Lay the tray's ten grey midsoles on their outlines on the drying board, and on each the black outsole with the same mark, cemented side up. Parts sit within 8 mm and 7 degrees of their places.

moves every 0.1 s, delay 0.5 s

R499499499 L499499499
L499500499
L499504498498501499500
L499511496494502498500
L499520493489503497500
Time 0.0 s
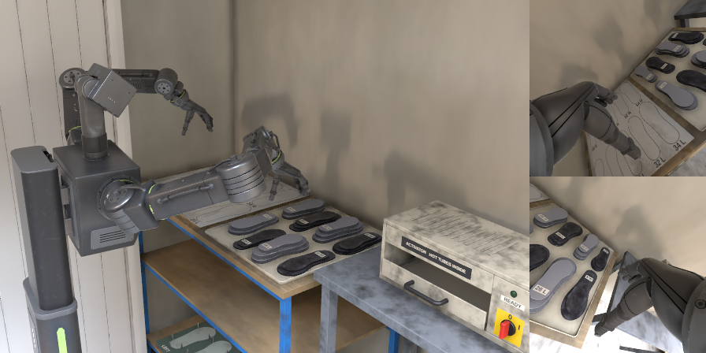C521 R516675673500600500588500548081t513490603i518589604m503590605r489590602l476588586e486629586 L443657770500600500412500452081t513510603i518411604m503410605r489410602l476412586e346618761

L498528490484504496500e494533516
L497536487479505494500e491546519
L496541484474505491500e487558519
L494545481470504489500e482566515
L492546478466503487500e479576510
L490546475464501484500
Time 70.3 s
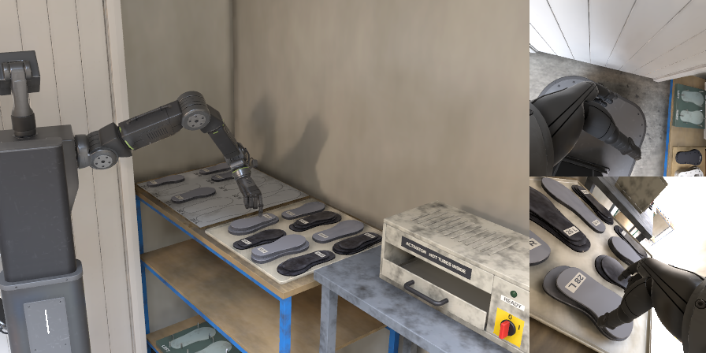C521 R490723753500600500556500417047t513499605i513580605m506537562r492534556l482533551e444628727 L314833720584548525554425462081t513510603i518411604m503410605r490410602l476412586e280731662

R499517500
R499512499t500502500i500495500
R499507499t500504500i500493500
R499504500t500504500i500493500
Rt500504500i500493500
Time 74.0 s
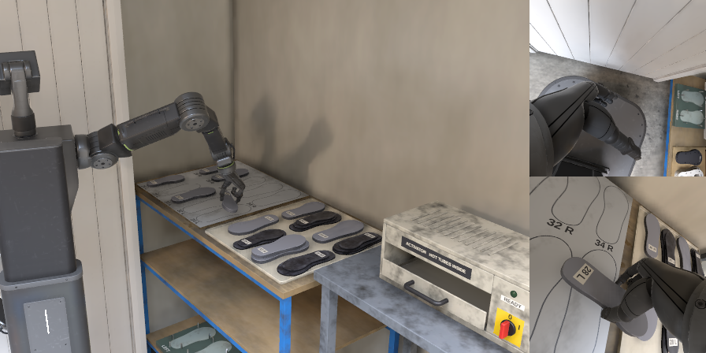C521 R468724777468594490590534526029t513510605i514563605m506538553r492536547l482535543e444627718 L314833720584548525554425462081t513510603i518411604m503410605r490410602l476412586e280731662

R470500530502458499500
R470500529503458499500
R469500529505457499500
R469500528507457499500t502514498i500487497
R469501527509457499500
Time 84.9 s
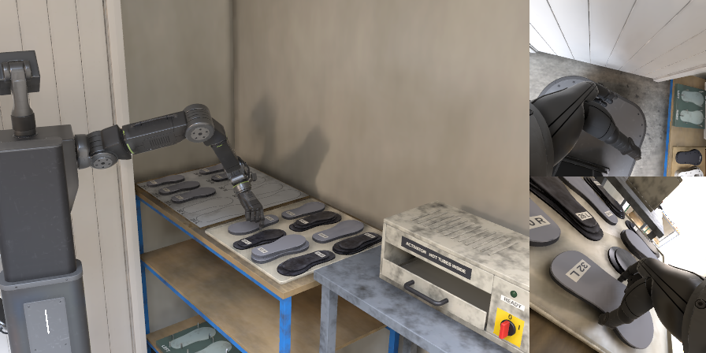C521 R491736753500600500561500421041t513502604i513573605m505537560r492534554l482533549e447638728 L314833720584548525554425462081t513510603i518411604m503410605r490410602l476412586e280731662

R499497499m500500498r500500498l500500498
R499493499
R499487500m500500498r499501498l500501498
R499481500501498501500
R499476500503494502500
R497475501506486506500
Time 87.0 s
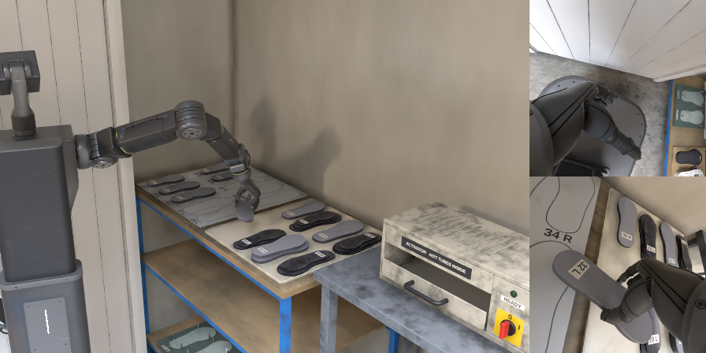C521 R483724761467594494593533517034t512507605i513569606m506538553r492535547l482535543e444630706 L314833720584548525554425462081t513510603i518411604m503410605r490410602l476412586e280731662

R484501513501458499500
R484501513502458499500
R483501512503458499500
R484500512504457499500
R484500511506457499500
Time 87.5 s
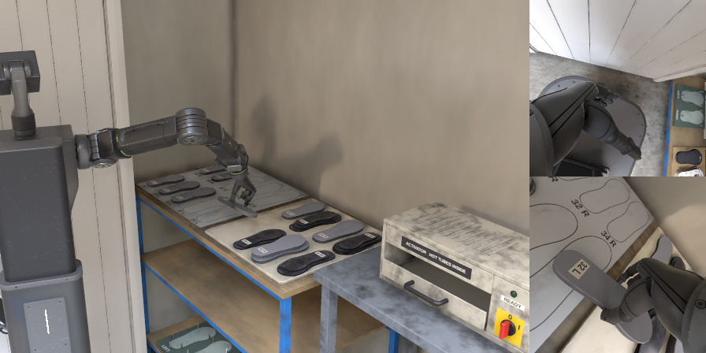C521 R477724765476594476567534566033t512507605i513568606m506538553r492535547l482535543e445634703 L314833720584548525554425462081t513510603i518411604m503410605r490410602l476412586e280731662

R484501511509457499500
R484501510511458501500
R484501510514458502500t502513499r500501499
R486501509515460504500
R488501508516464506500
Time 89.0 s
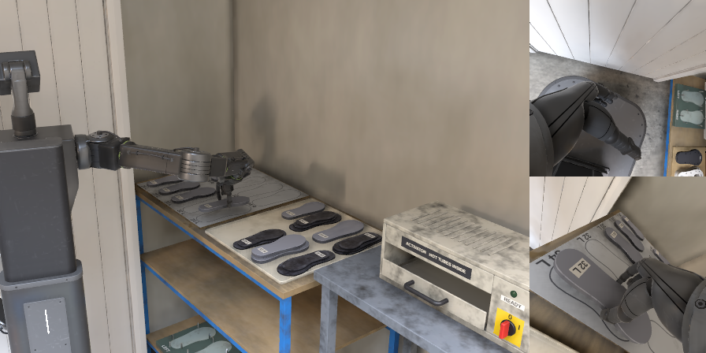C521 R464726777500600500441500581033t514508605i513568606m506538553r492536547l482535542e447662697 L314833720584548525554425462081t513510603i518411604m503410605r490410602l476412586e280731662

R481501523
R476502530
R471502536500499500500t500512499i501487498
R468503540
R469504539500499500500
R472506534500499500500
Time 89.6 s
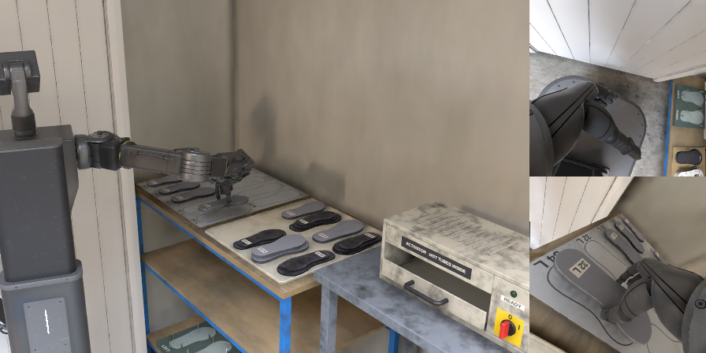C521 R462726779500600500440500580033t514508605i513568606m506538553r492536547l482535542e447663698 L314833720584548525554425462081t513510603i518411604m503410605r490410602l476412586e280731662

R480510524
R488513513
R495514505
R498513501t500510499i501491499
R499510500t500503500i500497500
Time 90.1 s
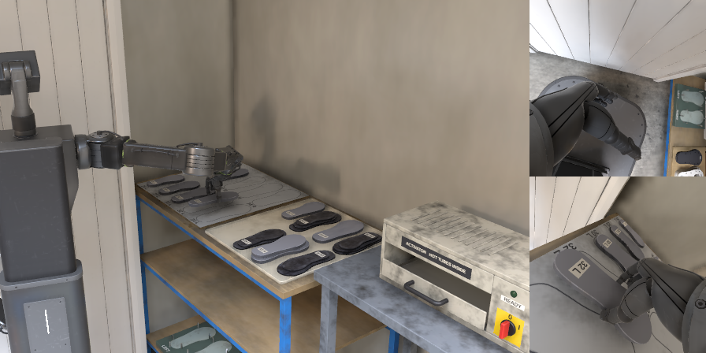C521 R452727793500600500440500580033t513507605i513568605m506538553r492536547l482535542e449662708 L314833720584548525554425462081t513510603i518411604m503410605r490410602l476412586e280731662

R499507500t500499500i500501500
Rt500499500i500501500
Rt500498500i500501500
Rt500498500i500502500
Rt500495500i500507500m500500501r500499501l500500501
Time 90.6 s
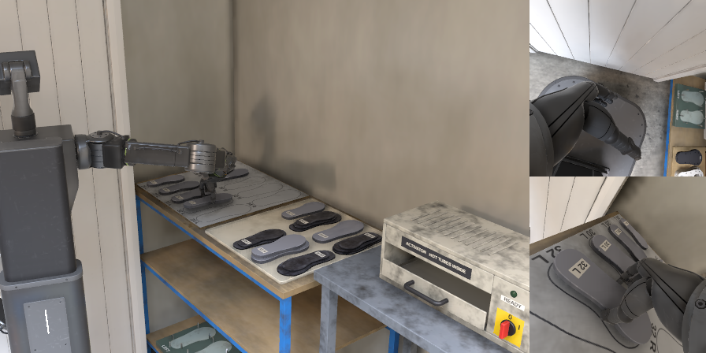C521 R447733799500600500439500579033t513507605i513568605m506538553r492536547l482535542e450662715 L314833720584548525554425462081t513510603i518411604m503410605r490410602l476412586e280731662

Rt500490500i500513500m500499505r500499503l500499501
Rr500499506l500499503
Rt500497500i500505500m500500505r500499505l501498504
Rm500500505l501499505
Rr500500502
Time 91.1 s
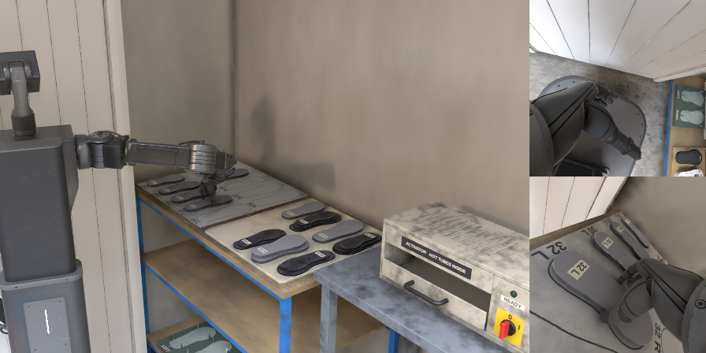C521 R447735799500600500439500579038t513504604i513571605m506538553r492536547l482535542e450663715 L314833720584548525554425462081t513510603i518411604m503410605r490410602l476412586e280731662

Rm500499503r500500502l500500502
Rl500500502
Rr500500502
hold
hold
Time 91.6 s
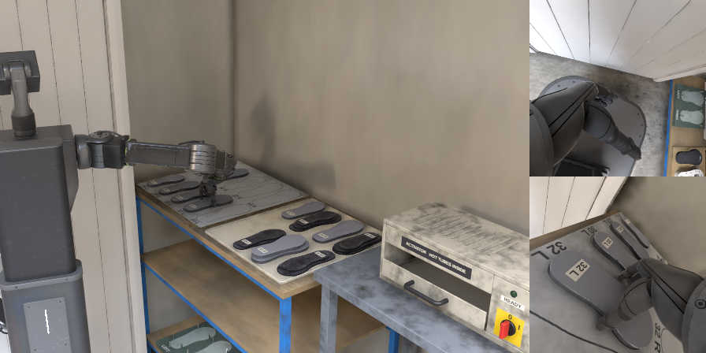C521 R447735799500600500439500579052t513496605i513583606m506537559r492534553l482533547e450663715 L314833720584548525554425462081t513510603i518411604m503410605r490410602l476412586e280731662

R499495500
R499491499
R499486499
R499484500t500497499i500503499
R499482502500498499500
R499482504501496499500
R499486511502491499500i500501500
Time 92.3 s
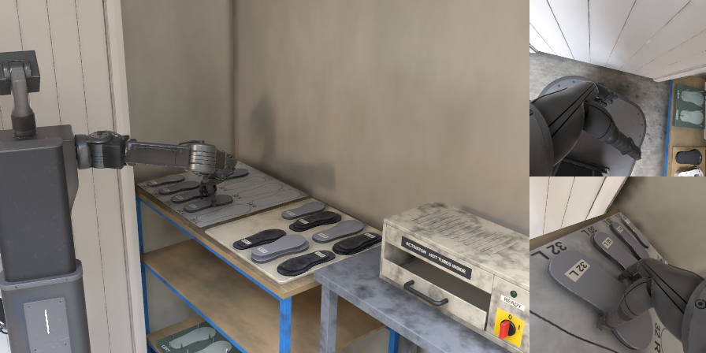C521 R447734799500600500439500579051t513496605i513583606m506536562r492534556l482533550e450663715 L314833720584548525554425462081t513510603i518411604m503410605r490410602l476412586e280731662

R499490517503487498500
R500495524504482497500
R499498529505479497500
R499499531505477497500
R499499532505477496500
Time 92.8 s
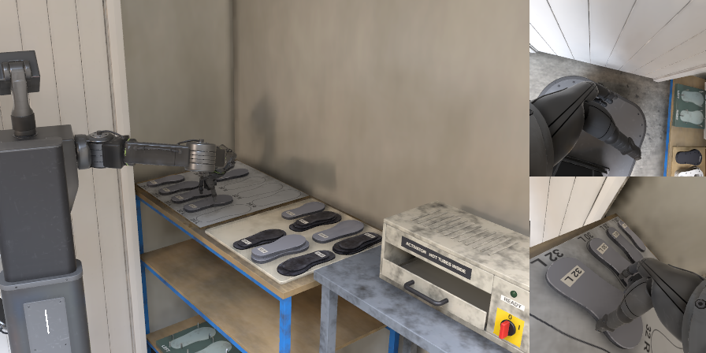C521 R447728799501600500438500578055t513494604i513585605m506536562r492534556l482533550e450661714 L314833720584548525554425462081t513510603i518411604m503410605r490410602l476412586e280731662

R499498532506477496500
R499498532506477496500
R500498530505479496500
R500498526505481496500
R499498520504486497500
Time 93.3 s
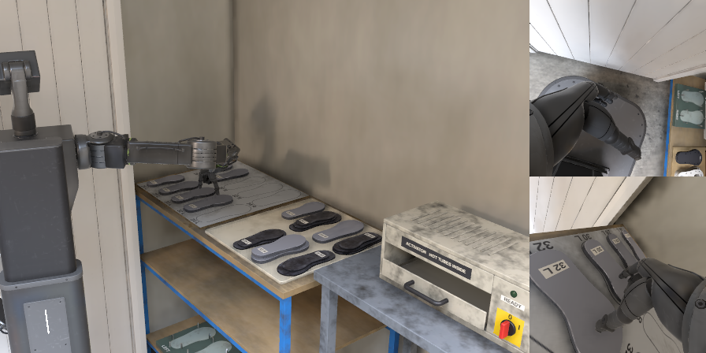C521 R447726809503600506421499561055t513493604i513586605m506536562r492534556l482533550e450663725 L314833720584548525554425462081t513510603i518411604m503410605r490410602l476412586e280731662

R499499514503490498500
R499499508502494499500
hold
hold
hold
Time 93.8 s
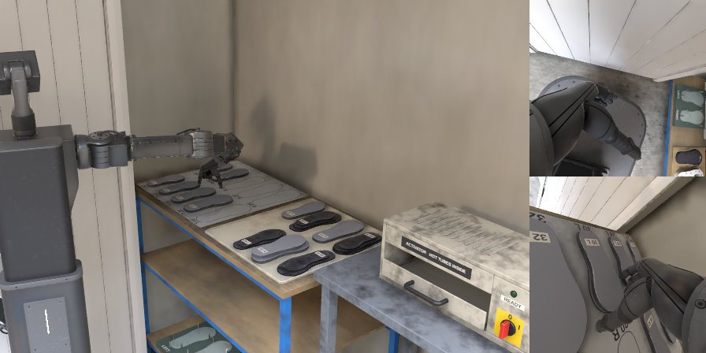C521 R447726821504599514406499534055t513493604i513586605m506536562r492534556l482533550e445661744 L314833720584548525554425462081t513510603i518411604m503410605r490410602l476412586e280731662

hold
B500500499
B501496493
B503489482
B506480468
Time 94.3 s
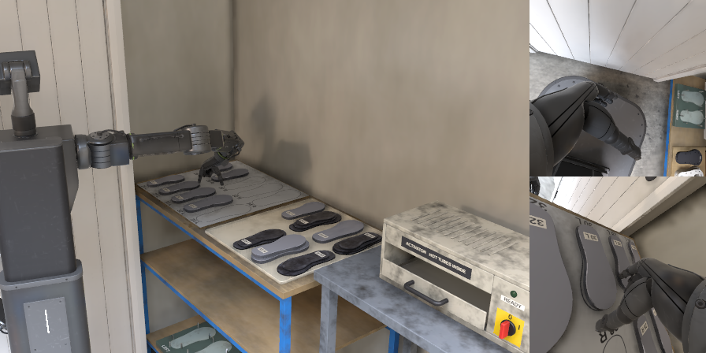C521 R447726826504598517403500525055t513493604i513586605m506536562r492534556l482533550e443660750 L314833720584548525554425462081t513510603i518411604m503410605r490410602l476412586e280731662

B508473455
B509466445
B509461436
B510457429
B511455425
B511453423
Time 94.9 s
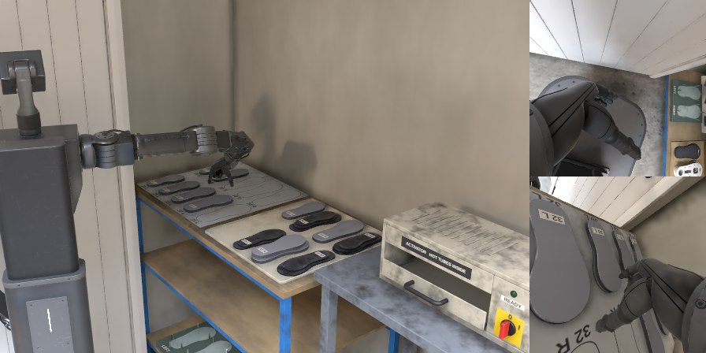C521 R461726820506598517405500532055t513493604i513586605m506536562r492534556l482533550e450660747 L321833724586548520552425459081t513510603i518411604m503410605r490410602l476412586e283731667

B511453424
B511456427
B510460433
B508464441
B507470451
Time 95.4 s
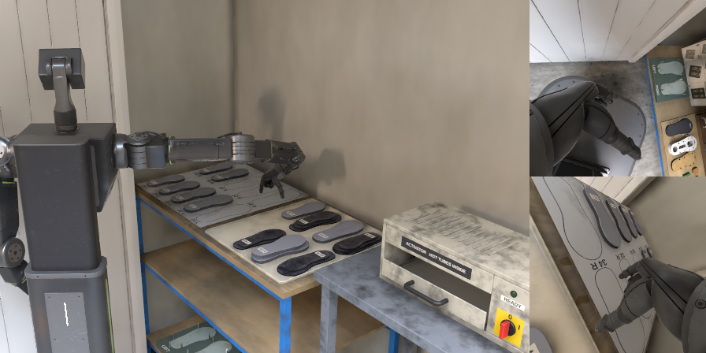C521 R511726794509598515416500555055t513493604i513586605m506536562r492534556l482533550e480660727 L352833736588548498540425447081t513510603i518411604m503410605r490410602l476412586e299731690

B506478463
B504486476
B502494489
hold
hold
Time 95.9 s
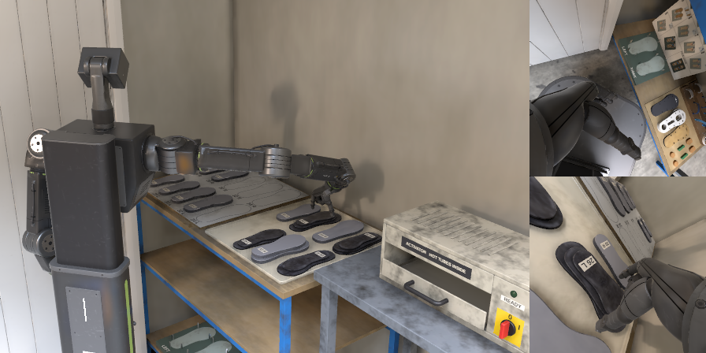C521 R553726756513598512432500574055t513493604i513586605m506536562r492534556l482533550e506660697 L383833739584548476526425439081t513510603i518411604m503410605r490410602l476412586e321731708

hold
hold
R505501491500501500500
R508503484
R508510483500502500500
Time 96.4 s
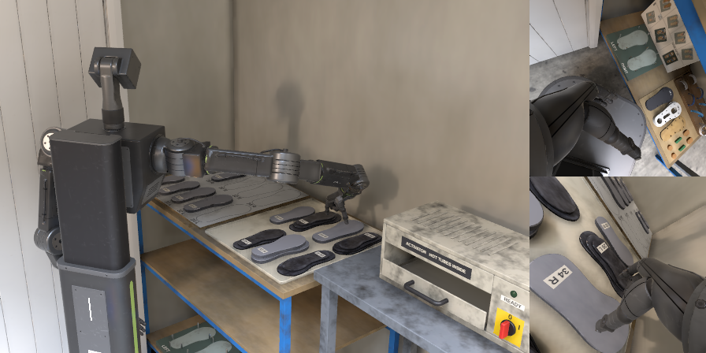C521 R561726746513598511437500578055t513493604i513586605m506536562r492534556l482533550e513660687 L390833739583548471522425438081t513510603i518411604m503410605r490410602l476412586e329731713

R505517487500502500500
R502515493
R500510497
R499509499
R499512500
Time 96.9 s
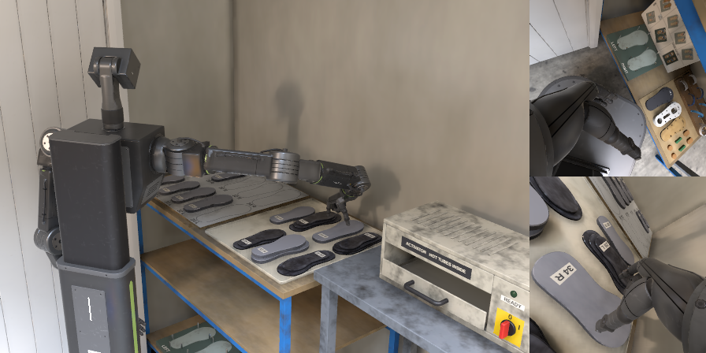C521 R562727743513598511437500578055t513493604i513586605m506536562r492534556l482533550e513660688 L391833739583548471522425438081t513510603i518411604m503410605r490410602l476412586e329731712

R499513500
R499511500t500506501i500496501
R499507499t500508501i500494501e499505502
Ri500495500 Le500500500
R498501499t500505500i500497500
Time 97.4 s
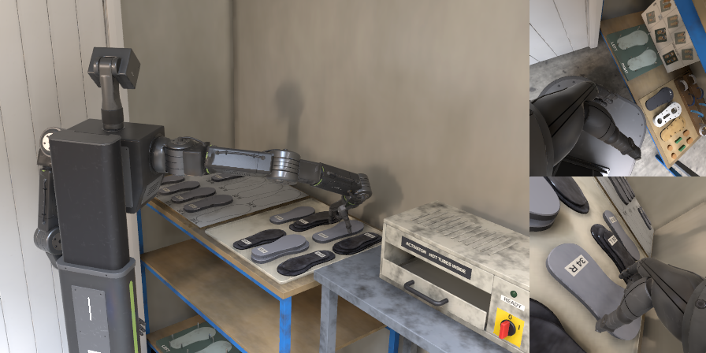C521 R563733741513599511439500579055t513493604i513586605m506536562r492534556l482533550e513661690 L391833739583548471522425437081t513510603i518411604m503410605r490410602l476412586e329731713

Rt500499500i500497500
Rt500503500
Rt500509501i500492501m500500498r500500498l500500498
Rt500515501i500487501m500500497
Rr500500497l501500498
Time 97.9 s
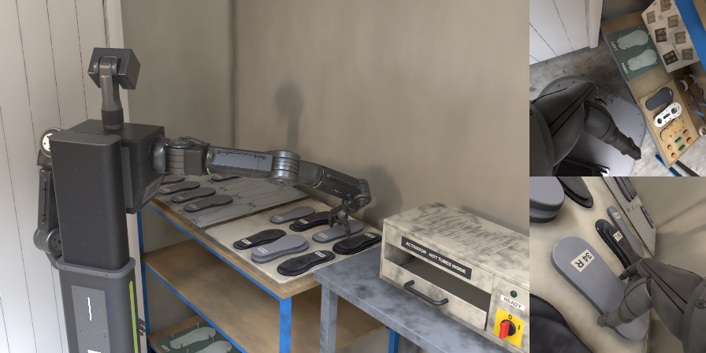C521 R564736741513599511439500579046t513500605i513580606m506536562r492534556l482533550e513662692 L391833739583548471522425438081t513510603i518411604m503410605r490410602l476412586e329731712

Rt501514500i501487501m500500497l501500498
Rm500500497r500500498
Rr500500498l500500498
Ri501487500m500500497r500500498l500500498
R499499500
R499498500t501513500m500500497r500500498l500500498
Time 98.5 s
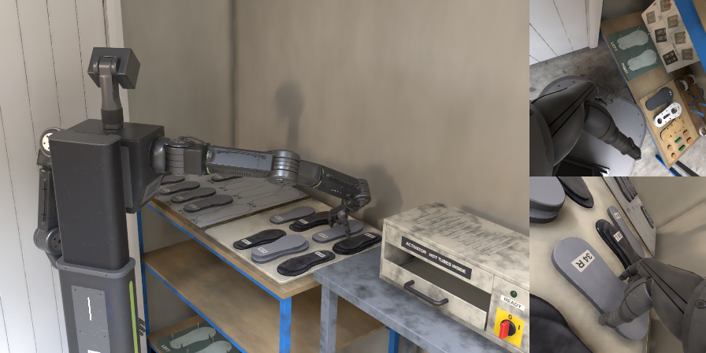C521 R563736741513599511439500579043t512501605i512578606m506536560r492534554l482533549e513662692 L391833739583548471522425437081t513510603i518411604m503410605r490410602l476412586e329731713

R499494500
R499488500
R497481502t500513500i500488500m500501499r500501498l500501499
R494473505
R487473515
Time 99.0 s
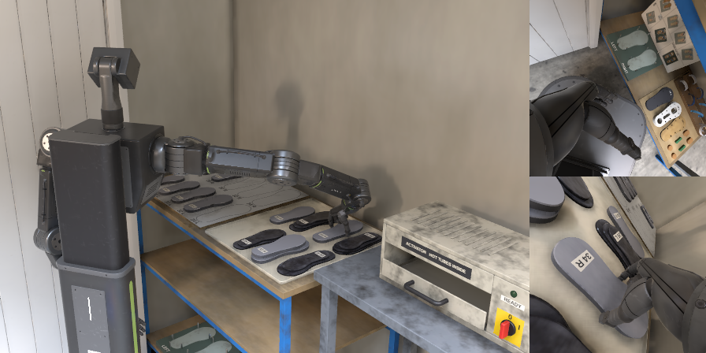C521 R563736741513599511439500579040t513503605i513576606m506536555r492534550l482533545e513662692 L391833739583548471522425437081t513510603i518411604m503410605r490410602l476412586e329731713

R479478529
R471487542t501513499i501487500r499501499l500501499
R466493550
R463496553
R462497554
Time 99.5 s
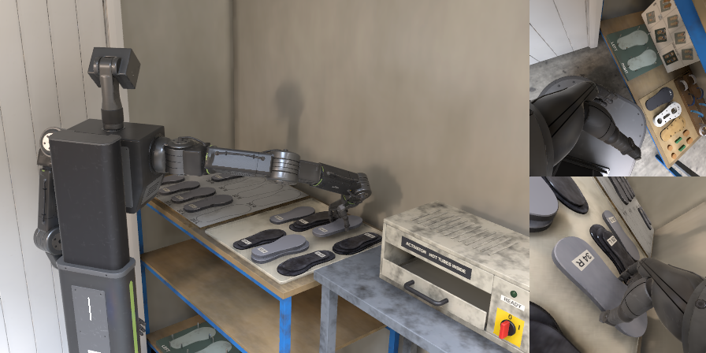C521 R563730742513599511439500579039t513505605i513575606m506537553r492535548l482534543e513661689 L391833739583548471522425438081t513510603i518411604m503410605r490410602l476412586e329731713

R461498554
R462498554501501500500
R462499554
R462499554
R463499551
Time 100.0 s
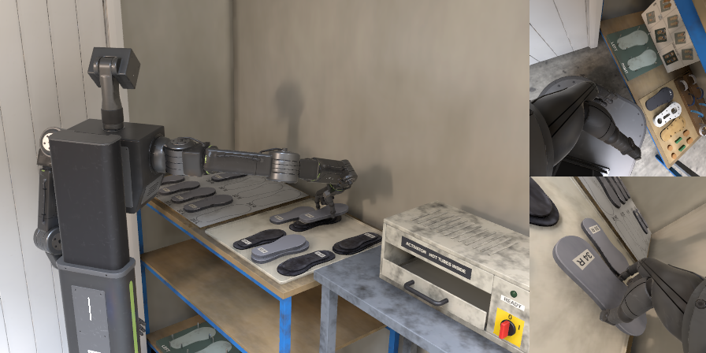C521 R551726759514599510439500579037t513506605i513575606m506537553r491535547l482535543e513660688 L391833739583548471522425438081t513510603i518411604m503410605r490410602l476412586e329731713

R467498546
R472498538t500512499i500486499r500501500
R479498528
R486498518
hold
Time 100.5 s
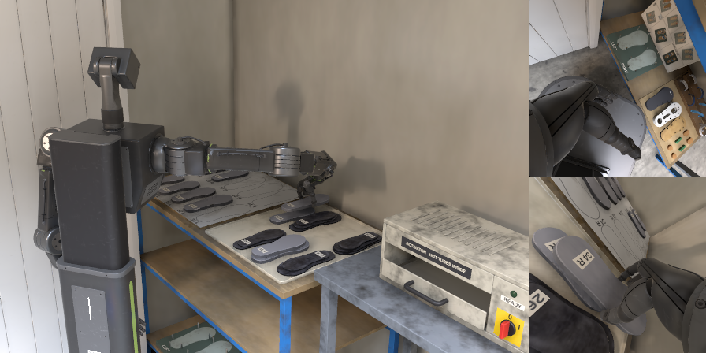C521 R537726781514599510440500580036t513507605i513574606m506537553r491535547l482535543e514659697 L391833739583548471522425438081t513510603i518411604m503410605r490410602l476412586e329731713

R496499503
hold
hold
hold
R492499508
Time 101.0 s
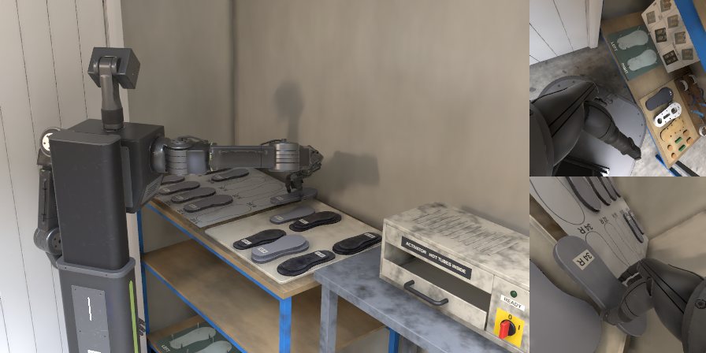C521 R528726794514598511440500580036t513507605i512572606m506537553r491536547l482535543e514659707 L391833739583548471522425438081t513510603i518411604m503410605r490410602l476412586e329731713

R485500518
R476501530e498496526
R470502538500501500500
R466503542
R467505541
R474510531
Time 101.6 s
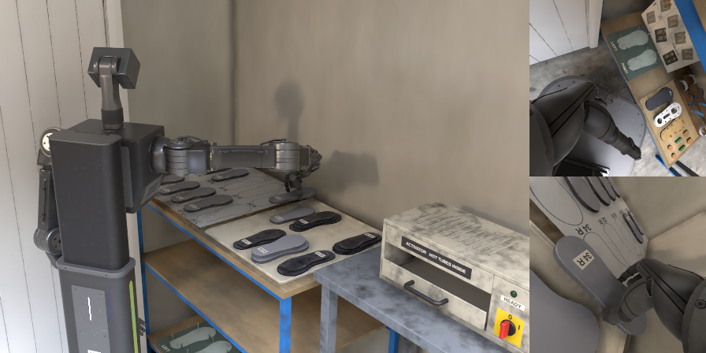C521 R527726796514598511440500580035t513507605i512572606m506537553r491536547l482535543e514659708 L391833739583548471522425437081t513510603i518411604m503410605r490410602l476412586e329731712

R483514519
R492515508
R496514502t500510500i501491500
R498510500t500503500i500497500
R498507500t500499500i500501500
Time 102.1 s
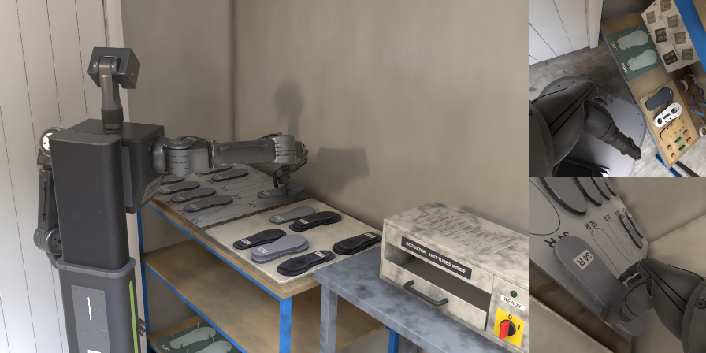C521 R515728811514599510440500580035t513507605i512572606m506537553r491536547l482535543e512658721 L391833739583548471522425438081t513510603i518411604m503410605r490410602l476412586e329731713

Rt500499500i500501500
Rt500498500i500502500
Rt500498500i500502500
R499499499t500494500i500505500m500500501r500499501l500500501
Rt500489500i500510500m500499505
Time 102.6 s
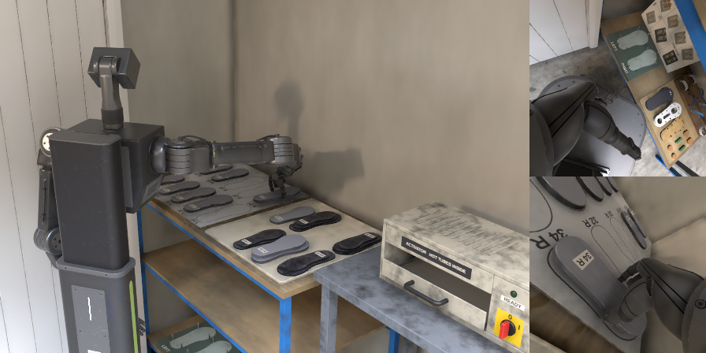C521 R513734815513599511440500580036t513506605i513573606m506537553r491536547l482535543e510661726 L391833739583548471522425438081t513510603i518411604m503410605r490410602l476412586e329731712

Rt500491500m500498506r500498505l500499503
Ri500504500m500499506r500499503l501498505
Rm500501505r500499506
Rl500500503
Rl500500501
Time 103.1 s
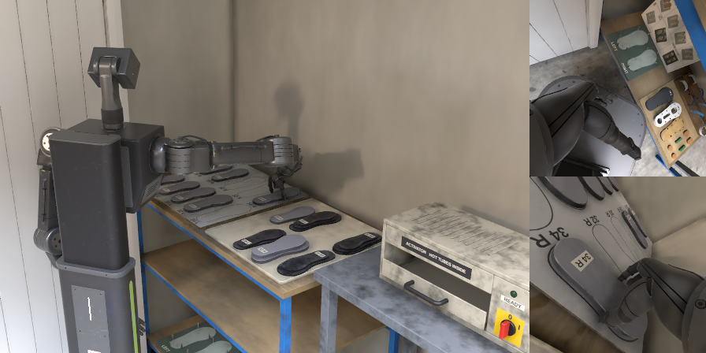C521 R512735815514599511440500580045t513501605i512578606m506537553r491536547l482535543e510662726 L391833739583548471522425438081t513510603i518411604m503410605r490410602l476412586e329731712

Rr500500502l500500501
Rr500500501l500500501
hold
hold
R499495499
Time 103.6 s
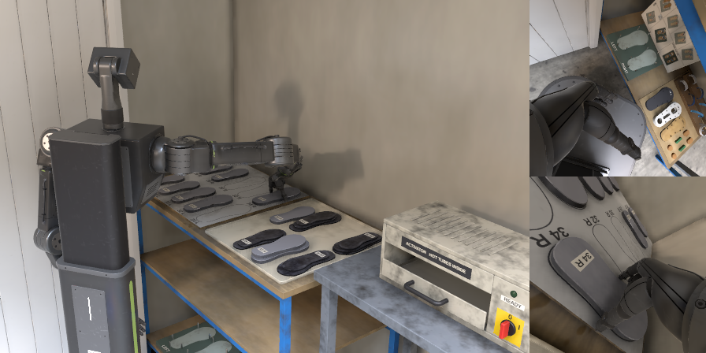C521 R512735815514599511440500580054t513493604i512584605m506537562r492534554l482533549e510662726 L391833739583548471522425438081t513510603i518411604m503410605r490410602l476412586e329731712

R499491499
R499486499
R499483499t500503500i500499500
R501481497500500499500t500503501e502488495
R504481493t500508501i500494501m500500499r500500499l501500499
R510484483501500498500t500501500i500502499m500500501r500500501l501500501
R518489473502500497500t500503501i500502500m500499500r500500499l501500500
R525494462504500495500t500507501i500498500m500500498r500500498l500500499
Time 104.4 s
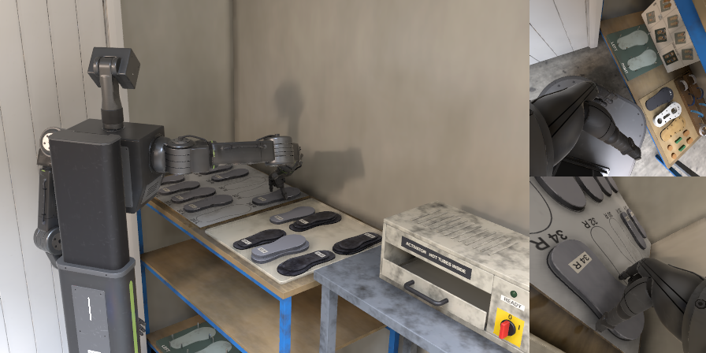C521 R512732814514599511440500580054t513494605i512584606m506537562r492534555l482533549e510661726 L391833739583548471522425438081t513510603i518411604m503410605r490410602l476412586e329731712

R531497455504500494500t500512501i500492501m500500497l500500498
R534499451505500494500m500500497r500500497l500500498
R534500450504500494500t500491498i500508498m500500502r500500502l500499502
R531501454504500494500t500491499i500508499r500500502
R527501459503500495500t500499500i500500499m500500501r500501500l500500501
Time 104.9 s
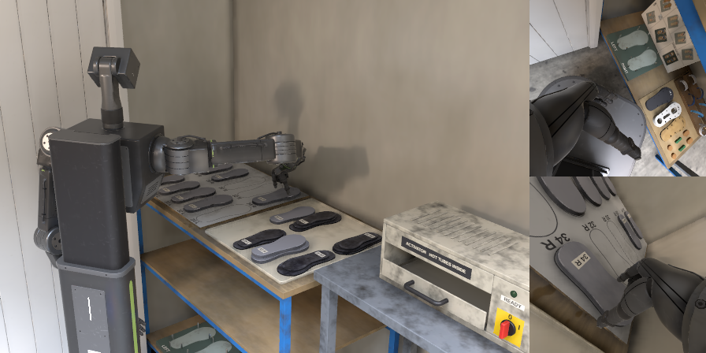C521 R516726809516598512440500580046t513499606i513578607m506537562r492534555l482533549e512657720 L391833739583548471522425438081t513510603i518411604m503410605r490410602l476412586e329731713

R521501468503500496500t500497499i500503499m500500501r500500501l500500501
R515500477502500497500t500503500i500498500m499500500r500500499l500500499
R509499486t500494499i500506499m500500501r500500501l500500501
Rm500500501
hold
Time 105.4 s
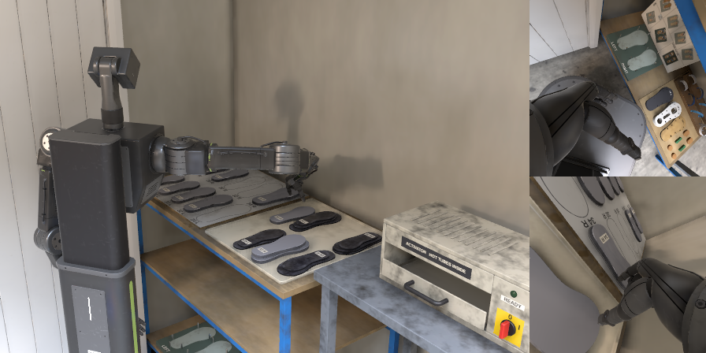C521 R530726791524595518440500580045t513501606i513579607m506537562r492534555l482532550e514658701 L391833739583548471522425438081t513510603i518411604m503410605r490410602l476412586e329731713

hold
hold
R492499493500501500500
R485500486500502500500
R476501476500503500500
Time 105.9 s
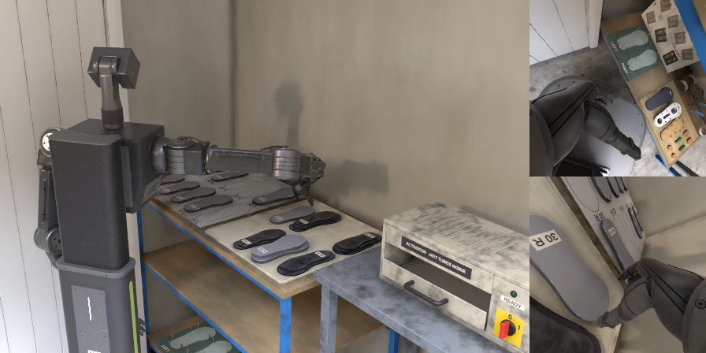C521 R535726783527594521440500580049t513498605i513581606m505537562r492534555l482533550e513659693 L391833739583548471522425438081t513510603i518411604m503410605r490410602l476412586e329731713

R471503471500503500500
R475509475500503500500
R483515484
R491513492
R495510497
R498509499
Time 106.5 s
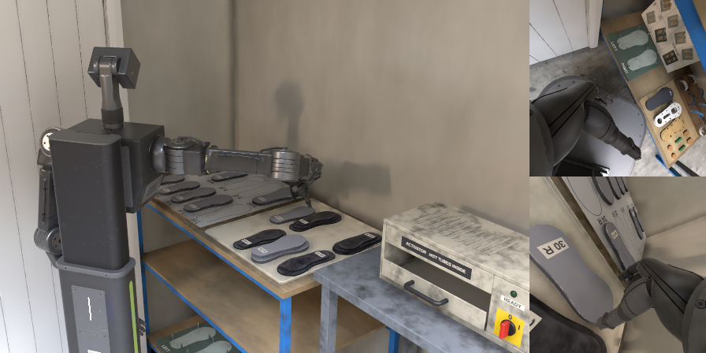C521 R533727781528594520441500581050t513497605i513582606m505537563r492534555l482533550e513659688 L391833739583548471522425438081t513510603i518411604m503410605r490410602l476412586e329731713

R498512499
R499512499
R499510500t500502500i500498500
R499507500t500504500i500496500
R499504500
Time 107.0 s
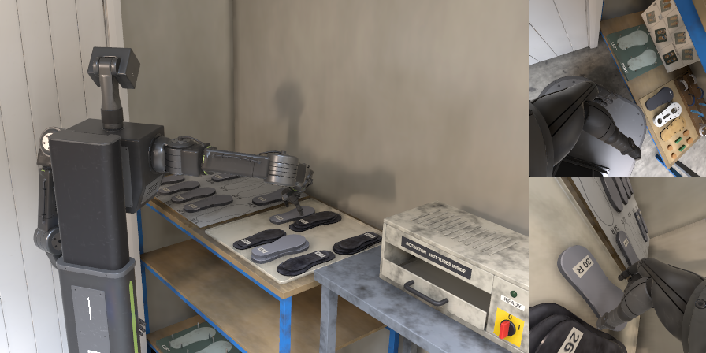C521 R526731773528594519444500583050t513497605i513582606m505537563r492534555l482533550e511660682 L391833739583548471522425438081t513510603i518411604m503410605r490410602l476412586e329731713

Rt500505500i500497500
Rt501506500i500497499
Rt502507501i500497500
Rt502508501i500496500
Ri500494500
